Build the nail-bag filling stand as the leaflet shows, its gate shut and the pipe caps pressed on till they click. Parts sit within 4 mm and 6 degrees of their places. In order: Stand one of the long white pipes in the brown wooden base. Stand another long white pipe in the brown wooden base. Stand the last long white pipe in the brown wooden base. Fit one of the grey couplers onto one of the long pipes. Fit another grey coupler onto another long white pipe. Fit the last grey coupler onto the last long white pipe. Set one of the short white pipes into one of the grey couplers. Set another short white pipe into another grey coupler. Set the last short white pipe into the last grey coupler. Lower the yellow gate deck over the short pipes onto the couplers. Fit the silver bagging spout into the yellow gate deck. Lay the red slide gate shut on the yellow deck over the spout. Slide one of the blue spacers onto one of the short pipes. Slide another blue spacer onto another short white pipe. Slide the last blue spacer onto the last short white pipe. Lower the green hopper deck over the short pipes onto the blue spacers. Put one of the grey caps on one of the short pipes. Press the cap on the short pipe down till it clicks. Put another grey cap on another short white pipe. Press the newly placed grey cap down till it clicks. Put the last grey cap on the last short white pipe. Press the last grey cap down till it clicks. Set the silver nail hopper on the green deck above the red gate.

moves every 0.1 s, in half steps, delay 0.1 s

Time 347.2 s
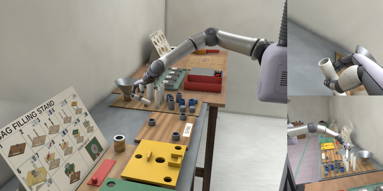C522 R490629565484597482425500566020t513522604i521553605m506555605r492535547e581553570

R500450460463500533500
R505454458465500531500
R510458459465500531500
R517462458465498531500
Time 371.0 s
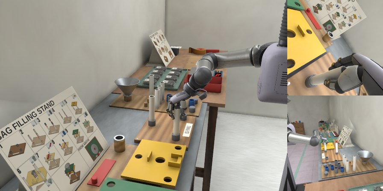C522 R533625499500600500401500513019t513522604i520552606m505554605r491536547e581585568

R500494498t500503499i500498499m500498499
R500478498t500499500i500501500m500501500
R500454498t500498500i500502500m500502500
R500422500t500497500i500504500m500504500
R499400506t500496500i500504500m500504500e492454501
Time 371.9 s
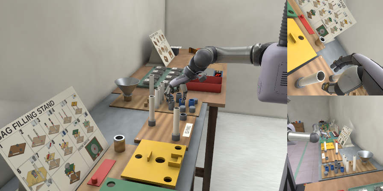C522 R532606504500600501401500514041t512512604i520565606m505565605r492535550e581575571

R477466632500518500500r500499504e558488568
R475474634500518500500e562490566
R475482636500518500500e562494558
R475486636500518500500e561496552
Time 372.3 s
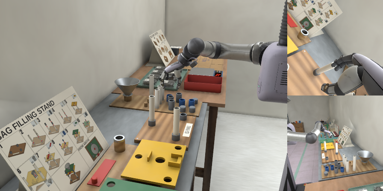C522 R528599525500600500403500524044t512511604i520568606m505568605r492534555e590573582

R476488638502518500500e556494543
R477490636502518500500e551494536
R477492636502518500500e548494532
R475494636500518500500e544498527
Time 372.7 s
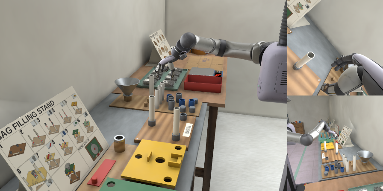C522 R523597548500600500406500534044t512511604i520568606m505568605r492534555e600572590

R475496636500518500500e533500519
R475498636500518500500
R477502636502518500500
R477502636502518500500
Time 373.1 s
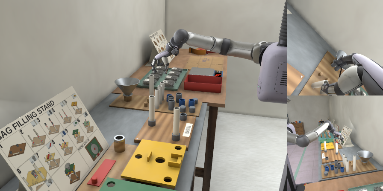C522 R519596572501600500410501543044t512511604i520568606m505568605r492534555e606571594

R477506636502518500500
R477510636502518500500e494504497
R475516634502518500500
R478526630502518500500
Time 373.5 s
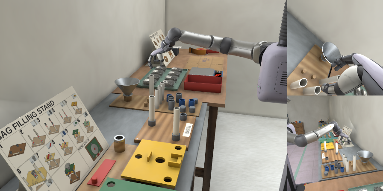C522 R515597595501600500415501553044t512511604i520568606m505568605r492534555e607570595

R479542620500514500500
R482556604500510500500
R489562571
R494560536
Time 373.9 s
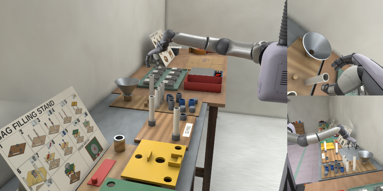C522 R511604616501600500420501560044t512511604i520568606m505568605r492534555e603571593

R498540510
R500518498502500502500
R501504496
hold
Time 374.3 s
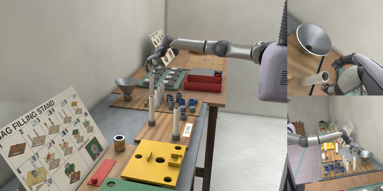C522 R510612621501600500420501560044t512511604i520568606m505568605r492534555e602574592

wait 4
R501496496
hold
hold
R500514498t500505500i500495500m500495500e500514498
R500534498
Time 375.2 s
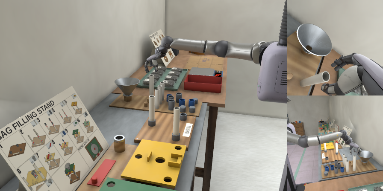C522 R510612621501600500420500560044t512511604i520568606m505568605r492534555e602574592

R500554498t500505500i500494499m500495500
R500564498500500502500t500504500i500493500m500495500
R502562498t500504500i500494500m500495500
R502554498t500504500i500495500m500495500
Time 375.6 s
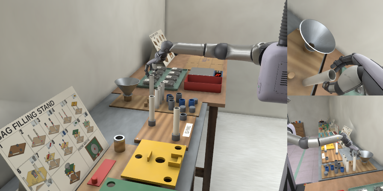C522 R510619621501600500420500560032t512516604i520561605m505562605r492534555e602577592

R502532498t500504500i500494500m500495500
Rt500504500i500494500m500495500
R500502498t500505500i500494500m500495500
Rt500501500i500498500m500499500
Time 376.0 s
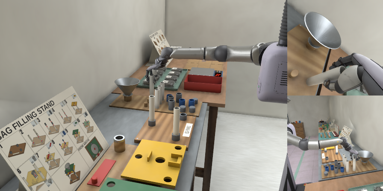C522 R510627621500600500420500560022t513520605i520555606m505555605r492534555e603580591

Rt501507499i499497499m500498499
Rt501512497i499494498m500496498r500500498
Rt501516495i499493497m500494497
R502496498t501514496r500500497
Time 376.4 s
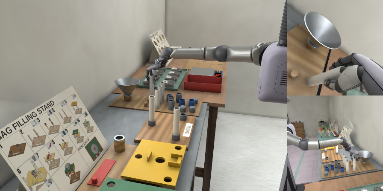C522 R510627621500600500420500560020t513521605i520553606m505554605r492534554e603580591

R502480498t501515496i499491497m499492497
R503456496r500500498
R501424494500496500500i498491498r500500498e503480505
R502400490500494500500
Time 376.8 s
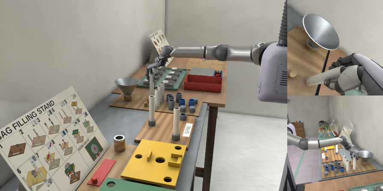C522 R510623621500600500420500560019t513522604i521553605m505554605r492534552e603579592

R507382481500488500500t501511498i498493499m500495499r500500498
R515378470500484500500i499493498r500501498
R526384447500482500500r500501498
R536398427500480498500t501512497r500501498e534474517
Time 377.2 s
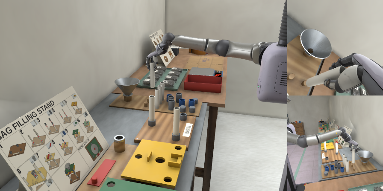C522 R511604618500600500416500555019t512521605i520553606m505554605r492534549e604573593

R547422406500480498500
R553444393500478498500t501514497r500501499
R558468386500478500500t501515496i498492498m500494498r500501499
R559484380500480500500t502516495i498492497m500493497
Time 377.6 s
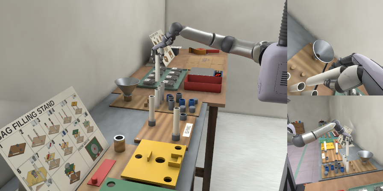C522 R519592603500600500410500544019t512521605i520553606m505554606r492535547e611569597

R562498378500480500500e541506512
R560508376498480498500i499491497
R560516378498478498500t501515496
R559522380498478498500
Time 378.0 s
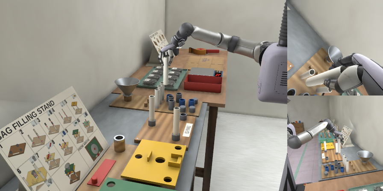C522 R529591583500600501406500534019t513522604i520553606m505553605r492536547e618569599

R559530382498478498500
R559534382498480500500e512512502
R556544385500480500500e504520501
R553552391500480500500
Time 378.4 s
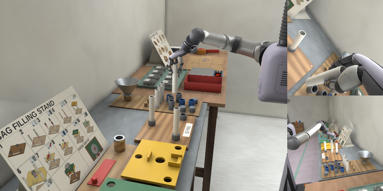C522 R539596564501600501402500522019t513522604i520553606m505553605r492536547e622570600

R547568404500484498500
R538578423498488498500
R526576451
R512564474
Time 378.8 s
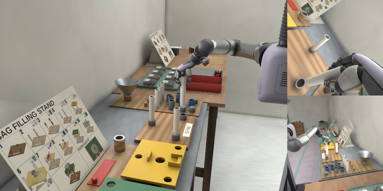C522 R546608549501600501401501513019t513522604i520553606m505553605r492536547e621574600

R505540491
hold
R500504498
hold
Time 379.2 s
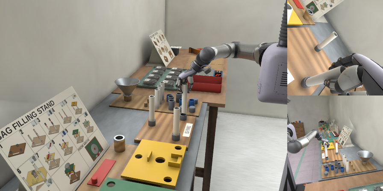C522 R547615547501600500401501512019t513522604i520553606m505553605r492536547e621577600

hold
hold
hold
R498498500
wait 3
R498500498
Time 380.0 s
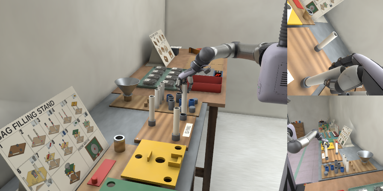C522 R547615547501600500401501512019t513522604i520553606m505553605r492536547e621577600

R498504498
R496508499
R496510499
R498512500
R500512500
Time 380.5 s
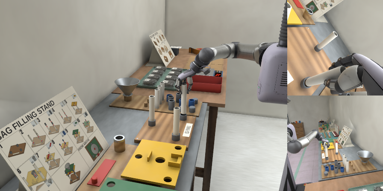C522 R547616547501600500401501512019t513522604i520553606m505553605r492536547e621577600

R500514498
R500512498
R501512496502500502500t500515496
R503512496
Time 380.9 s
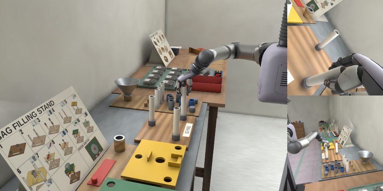C522 R547618547501600500401501512019t513522604i520553606m505553605r492536547e621578600

R503512496t500514496m501494497
R502512498t500511497i498493498m501495498
R502512498502500502500
R502512498m500495498
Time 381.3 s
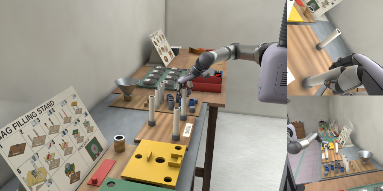C522 R547620547500600501401500512019t512521604i520552606m506554605r492536547e622578600

R503512496i499494498e504510499
R500512498e504512499
R500512498
R500514498
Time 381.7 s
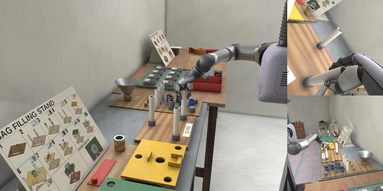C522 R547622547499600501401499512019t511521604i520553606m506554605r492536547e622580600

R500514498t502512497
hold
hold
Rt502513497i499493498
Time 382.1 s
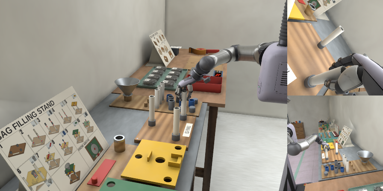C522 R547625547499600501401499512019t512521604i520553605m506554605r492536547e622581599

Rt502514497i499492498m499494498
Rt502516496
Rm499493498
Rt501510498i499494499m500496499
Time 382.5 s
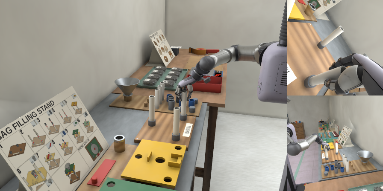C522 R547625547499600501401499512019t512521604i520552606m505554605r492536547e622581599

Rt500502500i500499500m500499500
R500494498t500499500i500501500m500501500
R500478498t500498500i500502500m500503500
R500456498t500497500i500504500m500504500
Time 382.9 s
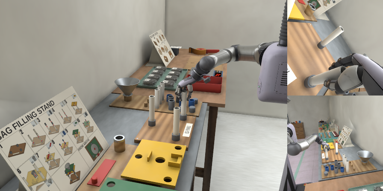C522 R547625547499600501401499512021t512520605i520553606m505554605r492536547e622581599

R498428498t500495500i500507500m500506500r500500501
R497416504t500488500i500515499m500513500r500499504
R493424519500498500500t501490500i500514499m500513500r500498505
R485450542500494500500r500498506
